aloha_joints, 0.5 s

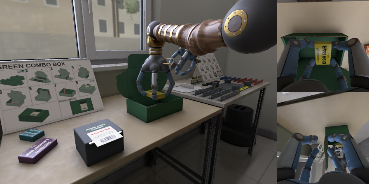R joints 61 65 -114 89 99 -43 -108, 661 -200 951, 12 61 -78, -60 68 43, 53, tips 0 -36 179, 37 0 179, 0 36 179, -36 0 179. L joints -21 6 4 95 -1 -101 -29, 563 90 871, 0 1 -100, -69 73 0, 77, tips 0 50 178, 49 0 177, 1 -47 177, -49 1 177. Torso joints 578. Base. Camera 57 583 1067, 76 -59 -26, -62 -79 -1
[-0.366, 0.107, 0.064, 1.663, -0.016, -1.765, -0.513, 0.40, 0.000, 0.050, 0.178, 0.049, 0.000, 0.177, 0.001, -0.047, 0.177, -0.049, 0.001, 0.177, 1.073, 1.128, -1.988, 1.547, 1.732, -0.746, -1.891, 0.27, 0.000, -0.036, 0.179, 0.037, 0.000, 0.179, 0.000, 0.036, 0.179, -0.036, 0.000, 0.179, 0.578, 0.000, 0.000, 0.000]

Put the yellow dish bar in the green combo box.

[-0.424, 0.169, 0.020, 1.576, -0.004, -1.738, -0.402, 0.32, 0.000, 0.044, 0.176, 0.041, 0.007, 0.174, -0.004, -0.041, 0.175, -0.042, -0.003, 0.175, 1.073, 1.130, -1.990, 1.550, 1.730, -0.744, -1.887, 0.27, 0.000, -0.037, 0.179, 0.036, 0.000, 0.179, 0.000, 0.037, 0.179, -0.036, 0.000, 0.179, 0.578, 0.000, 0.000, 0.000]
